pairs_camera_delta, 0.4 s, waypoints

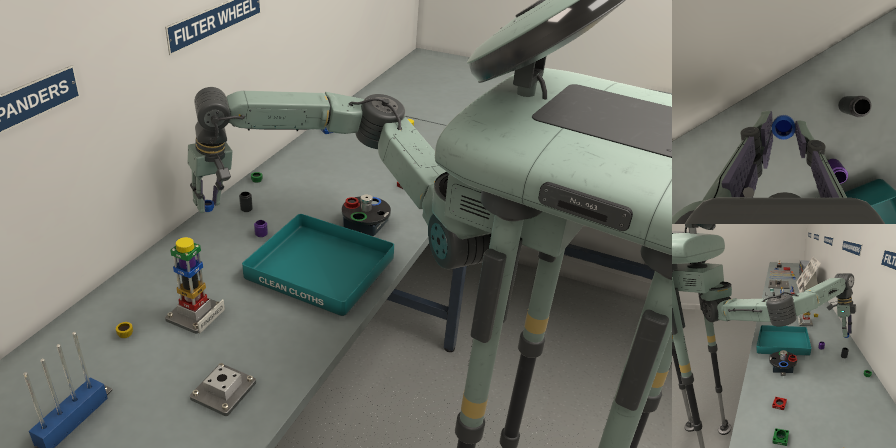R -294 -57 1563, -16 73 66, 85 -24 47, 29. Base. Camera 899, 0 -83 -55

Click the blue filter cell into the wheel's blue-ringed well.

position x=+127 y=-39 z=-7 rotation rx=-1.7 ry=+13.9 rz=+22.3 grip=-11 | base forward=+0 left=+0 turn_left=+0.0
